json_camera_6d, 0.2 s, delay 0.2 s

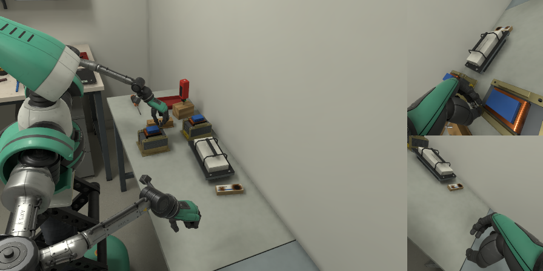R -65 285 978, -9 80 60, 84 -27 48, 30, tips 15 25 124, 24 69 126, 6 70 125, -10 40 66, -22 39 59. L -221 -61 1558, -8 80 59, -99 -12 2, 2, tips 15 -38 124, 23 -55 126, 6 -56 125, -10 -40 67, -21 -39 60. Base. Camera 1005, 8 -80 -59
{"right": {"position": [-0.065, 0.285, 0.978], "rotation": [-0.540, -0.540, 0.645, 0.837, -0.265, 0.479], "gripper": 0.030, "thumb": [0.015, 0.025, 0.124], "index": [0.024, 0.069, 0.126], "middle": [0.006, 0.070, 0.125], "ring": [-0.010, 0.040, 0.066], "little": [-0.022, 0.039, 0.059]}, "left": {"position": [-0.221, -0.061, 1.558], "rotation": [-0.090, 0.588, -0.804, -0.993, -0.119, 0.025], "gripper": 0.002, "thumb": [0.015, -0.038, 0.124], "index": [0.023, -0.055, 0.126], "middle": [0.006, -0.056, 0.125], "ring": [-0.010, -0.040, 0.067], "little": [-0.021, -0.039, 0.060]}, "base": [0.000, 0.000, 0.000]}

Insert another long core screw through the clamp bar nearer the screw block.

{"right": {"position": [-0.065, 0.285, 0.978], "rotation": [-0.540, -0.540, 0.645, 0.837, -0.265, 0.479], "gripper": 0.030, "thumb": [0.015, 0.025, 0.125], "index": [0.024, 0.069, 0.126], "middle": [0.006, 0.069, 0.125], "ring": [-0.010, 0.040, 0.066], "little": [-0.022, 0.039, 0.059]}, "left": {"position": [-0.221, -0.064, 1.563], "rotation": [-0.090, 0.587, -0.804, -0.993, -0.119, 0.025], "gripper": 0.003, "thumb": [0.015, -0.038, 0.124], "index": [0.024, -0.056, 0.125], "middle": [0.006, -0.056, 0.125], "ring": [-0.011, -0.040, 0.066], "little": [-0.021, -0.039, 0.060]}, "base": [0.000, 0.000, 0.000]}
